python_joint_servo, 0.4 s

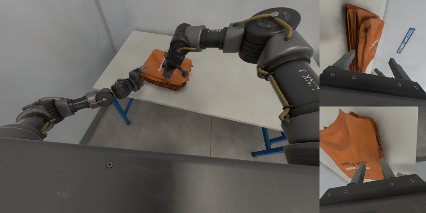R joints 96 2 -110 78 -58 -12 96, 640 2 141, 40 13 -91, -87 35 -33, 44. L joints 43 42 -73 109 11 -37 -34, 627 142 133, 85 -42 -31, 27 -14 95, 99. Torso joints 762. Base. Head 5 60. Camera 117 6 641, 50 4 -87, 9 -100 0
right.servo_j([1.667, 0.034, -1.925, 1.364, -1.016, -0.207, 1.669])
right.gripper.move(0.044)
left.servo_j([0.742, 0.725, -1.277, 1.894, 0.196, -0.643, -0.597])
left.gripper.move(0.099)
torso.move(0.762)
base.move(0.000, 0.000, 0.000)
head.move(0.088, 1.046)

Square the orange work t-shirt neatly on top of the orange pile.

right.servo_j([1.651, -0.017, -1.949, 1.353, -1.020, -0.296, 1.703])
left.servo_j([0.742, 0.725, -1.277, 1.893, 0.196, -0.642, -0.596])
head.move(0.087, 1.046)
